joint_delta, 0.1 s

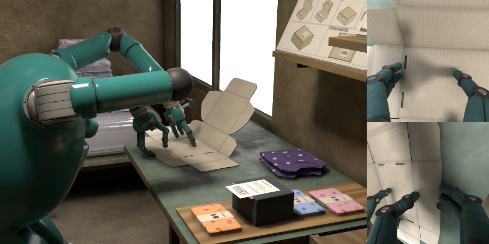R joints 120 20 -88 111 -115 83 107, 398 121 28, 42 10 -90, -88 -20 -43, 38, tips 0 -26 145, 12 30 147, -12 30 147. L joints -54 146 68 111 -108 60 -1, 524 230 21, 38 12 -92, 22 -98 -3, 104, tips 0 61 146, 12 -59 147, -12 -62 147. Torso joints 389. Base. Camera 117 -1434 571, 22 94 -27, 97 -23 0

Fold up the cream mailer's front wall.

R498498493491484496502485t500500501i500493500m500493500 L489507493493498493496482t500489501i500507501m500508501 T499 B500500500
